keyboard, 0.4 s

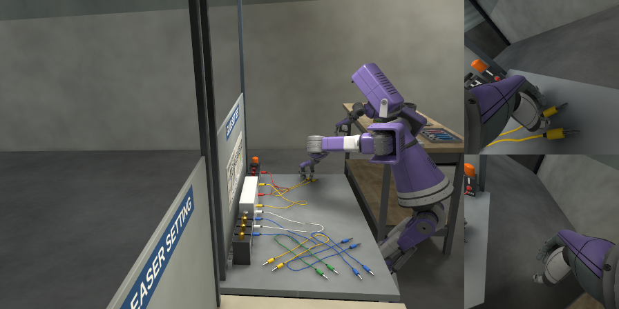R 680 674 2250, 0 100 0, -67 0 74, 26, tips 15 26 124, 24 67 125, 6 67 125, -10 40 66. L 430 873 2084, 3 100 3, 75 0 -66, 25, tips 15 -27 124, 24 -67 126, 6 -68 125, -10 -40 66. Base. Camera 899, -2 32 95, 100 5 0

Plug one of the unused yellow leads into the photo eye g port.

L> d1 f10 w2 x17 thumb 0 -6 0 index 0 9 0 middle 0 7 0
